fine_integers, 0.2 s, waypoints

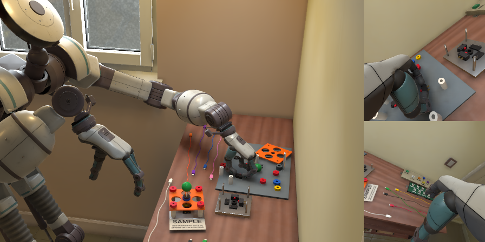R 618 -331 319, 0 0 -100, 100 0 0, 119, tips 21 -14 152, 30 130 154, 6 130 155. L 792 285 16, 0 -9 -100, -100 3 0, 10, tips 24 -35 134, 26 -77 136, 9 -54 83. Base. Camera 1216 -1279 1059, -35 82 -45, 92 40 1
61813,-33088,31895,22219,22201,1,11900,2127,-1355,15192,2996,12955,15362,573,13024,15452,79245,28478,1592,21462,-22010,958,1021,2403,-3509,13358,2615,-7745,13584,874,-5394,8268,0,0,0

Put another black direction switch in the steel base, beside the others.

61804,-33090,31903,22220,22202,2,11900,2125,-1353,15192,2996,12955,15362,572,13023,15453,79250,28395,3391,21405,-22143,852,0,2504,-3904,13160,2649,-7322,13418,874,-5494,7969,1,12,0
